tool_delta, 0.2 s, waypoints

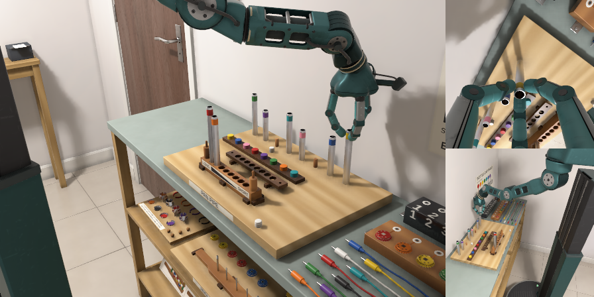R 269 412 911, 0 100 0, -82 0 -57, 14, tips 0 -16 152, 13 8 153, -14 8 153. Base. Camera 573, -2 44 90, 100 5 0

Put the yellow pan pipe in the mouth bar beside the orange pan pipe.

R500500503500500500486t500521488i473484480m527485481 B500500500
